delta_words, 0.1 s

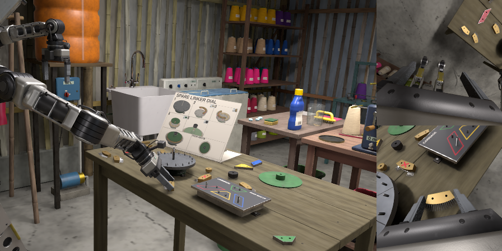R -38 514 1273, 71 71 1, 1 0 -100, 69. L -543 184 1543, 0 100 0, 89 0 -45, 110. Base. Camera 534, 1 22 97, 100 -6 0

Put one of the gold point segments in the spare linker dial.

R left 2 up 16 away 1 tipleft 1 close 8 L right 0
